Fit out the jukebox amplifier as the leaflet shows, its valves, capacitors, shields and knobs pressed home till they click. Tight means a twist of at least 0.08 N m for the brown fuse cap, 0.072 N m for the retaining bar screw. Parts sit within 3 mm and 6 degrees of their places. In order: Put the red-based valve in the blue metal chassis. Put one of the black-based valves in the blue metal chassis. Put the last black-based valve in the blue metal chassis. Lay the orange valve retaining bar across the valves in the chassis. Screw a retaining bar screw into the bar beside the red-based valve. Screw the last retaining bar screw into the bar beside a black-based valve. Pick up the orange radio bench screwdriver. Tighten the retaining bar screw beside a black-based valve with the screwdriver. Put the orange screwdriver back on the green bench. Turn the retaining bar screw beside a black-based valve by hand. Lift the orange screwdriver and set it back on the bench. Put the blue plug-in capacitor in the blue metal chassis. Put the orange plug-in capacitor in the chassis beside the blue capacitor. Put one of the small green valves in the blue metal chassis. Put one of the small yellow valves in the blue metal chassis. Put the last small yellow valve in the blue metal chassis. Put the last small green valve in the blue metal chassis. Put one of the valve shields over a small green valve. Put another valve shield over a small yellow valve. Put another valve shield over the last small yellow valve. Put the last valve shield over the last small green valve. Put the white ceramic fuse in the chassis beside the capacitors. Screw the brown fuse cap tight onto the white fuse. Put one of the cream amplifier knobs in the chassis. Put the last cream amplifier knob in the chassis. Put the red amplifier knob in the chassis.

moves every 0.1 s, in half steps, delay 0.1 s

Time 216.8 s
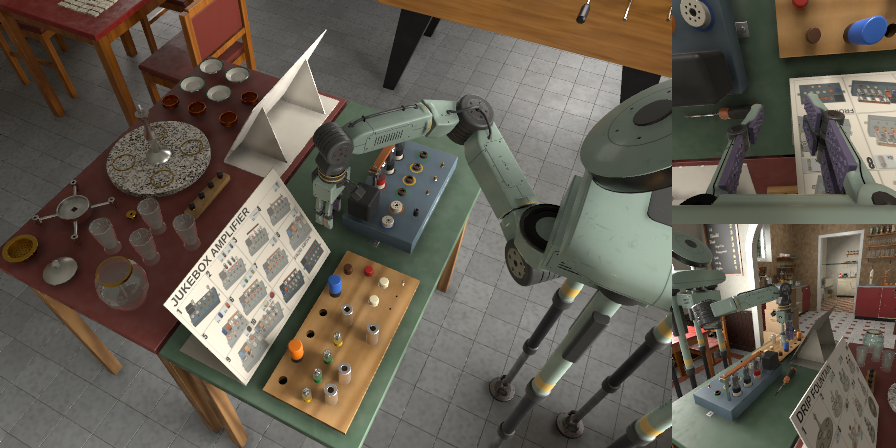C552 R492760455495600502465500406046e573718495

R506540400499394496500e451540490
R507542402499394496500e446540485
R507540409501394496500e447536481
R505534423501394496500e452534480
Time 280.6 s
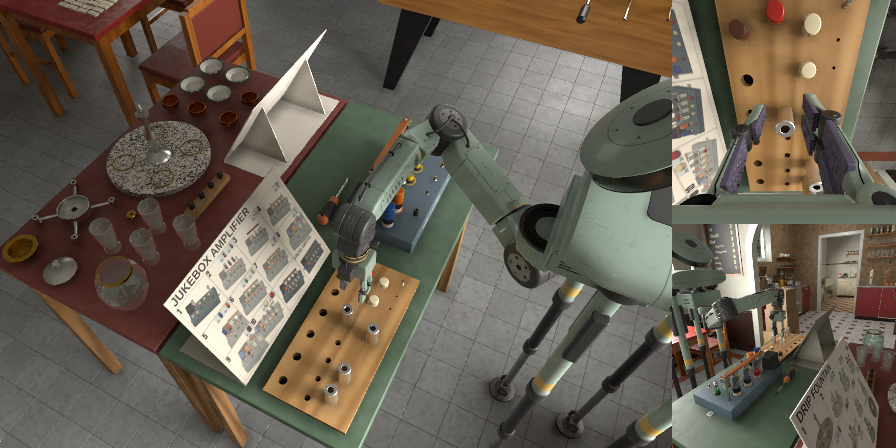C552 R503772408501600501588500453041e552715481

R489508480
R493504494
hold
hold
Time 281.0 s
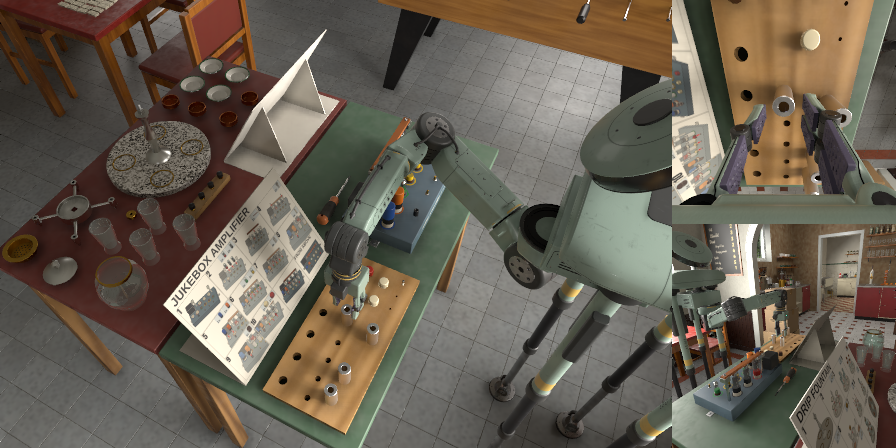C552 R501773403500600500588500453041e550716479

hold
R501514502
R501528502
R500536500
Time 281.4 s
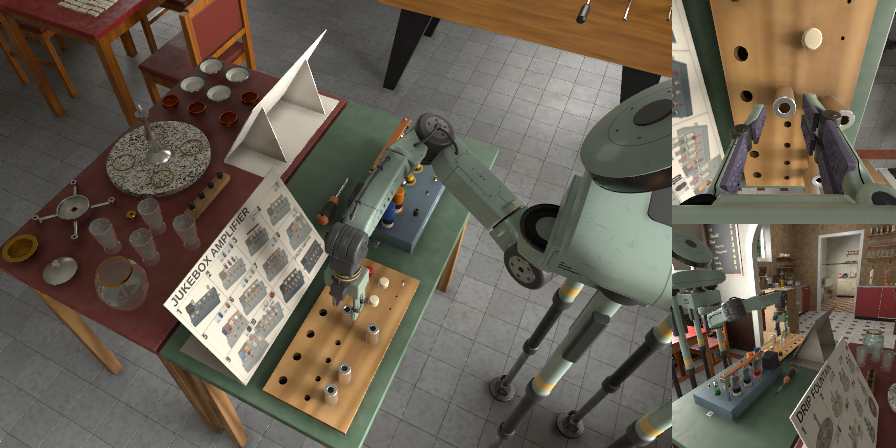C552 R501776404500600500588500453041e550717480

R500538500e496512501
R500528500e499506502
R501518502500500500473
R501508502
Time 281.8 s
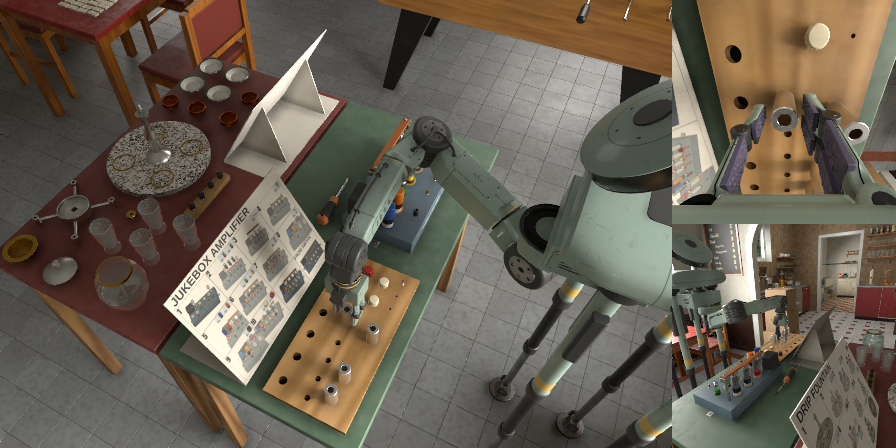C552 R501782404500600500588500453041e549719480

R500504500
hold
hold
hold
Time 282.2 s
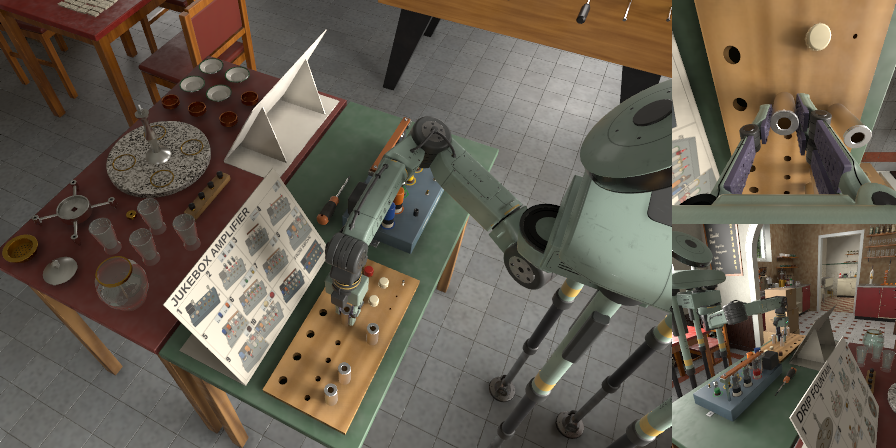C552 R501783404500600500588500453027e549720480

hold
hold
R506482516500498500500
R514458537
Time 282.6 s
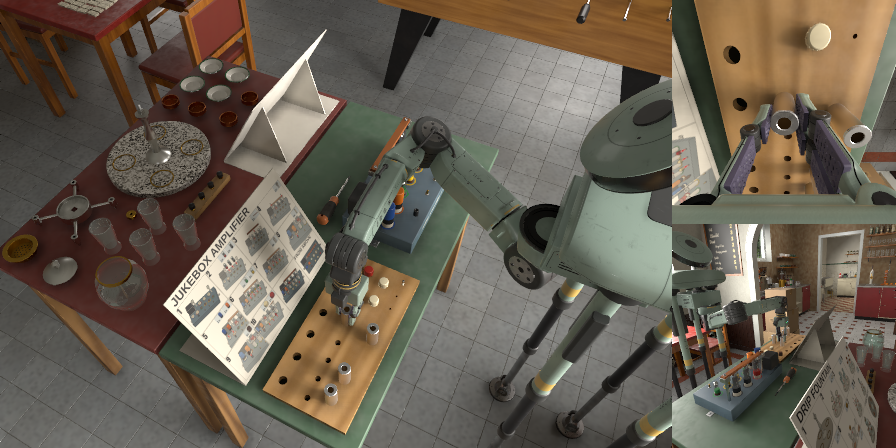C552 R501781405500600500589500454026e550719481

R529426566500496500500e565474541
R540404593500492500500e590468550
R547394613501490498500e606474553
R550396622501490498500e607486547
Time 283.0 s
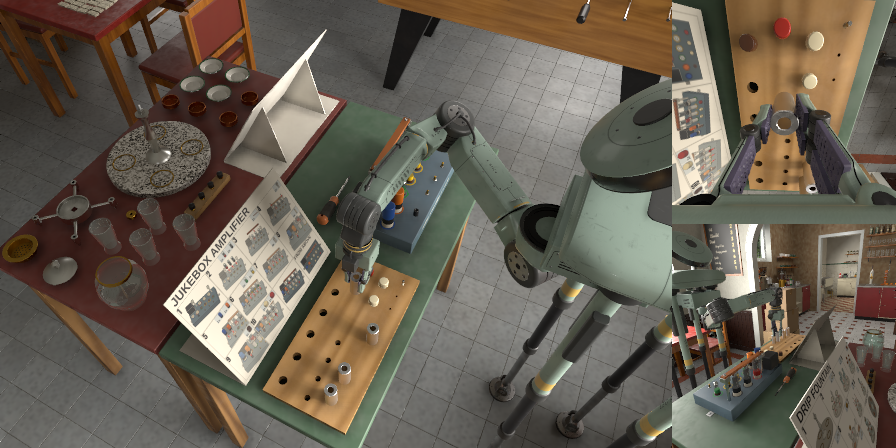C552 R509762424499600500591501458026e569714491

R552416625501486498500e603502542
R552442625502484499500e600508535
R552470625502482499500e609500527
R553490627501482498500e618492517
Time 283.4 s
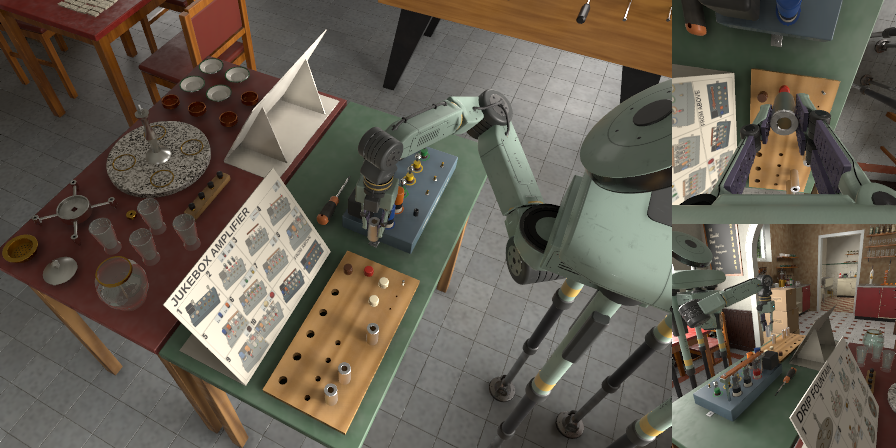C552 R521749451499600500595501469026e593715499

R553498627501482498500e612498509
R552500625502484499500e602498500
R550500622502486499500e591498495
R550504622502488499500e584496491
